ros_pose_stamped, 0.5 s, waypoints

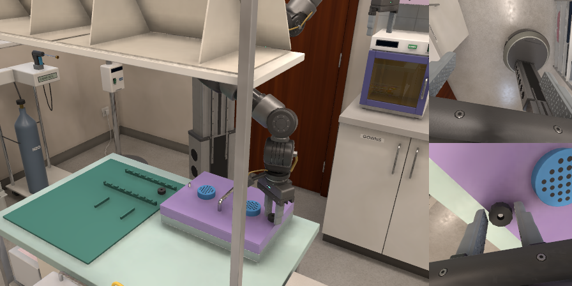R 644 -298 87, 0 0 -100, -100 8 0, 36. L 400 412 511, 0 0 -100, 0 -100 0, 110. Base. Camera 1314 -957 760, -75 50 -43, 55 83 1
right_pose: {position: {x: 0.6445, y: -0.2978, z: 0.0867}, orientation: {x: 0.677, y: -0.736, z: -0.001, w: 0.000}}
right_gripper: {position: 0.0358}
left_pose: {position: {x: 0.3997, y: 0.4119, z: 0.5108}, orientation: {x: 1.000, y: 0.001, z: 0.000, w: 0.000}}
left_gripper: {position: 0.1100}
base: {forward: 0.0000, left: 0.0000, turn_left: 0.000}

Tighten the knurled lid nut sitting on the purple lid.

right_pose: {position: {x: 0.6446, y: -0.2979, z: 0.0863}, orientation: {x: 0.966, y: -0.257, z: 0.002, w: -0.001}}
left_pose: {position: {x: 0.3995, y: 0.4106, z: 0.5117}, orientation: {x: 1.000, y: 0.001, z: 0.000, w: 0.000}}
base: {forward: 0.0001, left: -0.0001, turn_left: 0.000}
